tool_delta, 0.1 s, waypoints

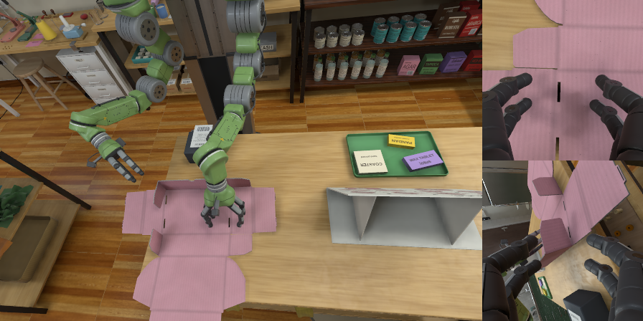R -479 704 442, 62 53 -58, -35 85 40, 60, tips 18 -38 146, 18 38 146, -18 37 146, -18 -38 147. L -162 779 290, -1 94 -34, -100 0 3, 78, tips 18 48 147, 18 -46 147, -18 -50 147, -18 46 147. Base. Camera 829, -12 83 55, 99 14 0

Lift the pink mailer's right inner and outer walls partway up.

R497542521499498495501t500500500i500500500m500500500r500500500 L500501501501498501502t500499500i500498499m500503500r500502500 B500500500
